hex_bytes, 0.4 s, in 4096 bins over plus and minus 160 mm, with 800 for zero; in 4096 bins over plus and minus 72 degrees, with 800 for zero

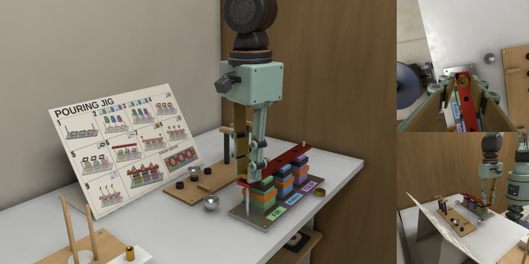R 103 317 658, 0 100 0, -47 0 88, 36. Camera 456, -1 32 95, 100 3 0

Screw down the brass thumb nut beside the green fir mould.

7FF7FC801802801414CB1
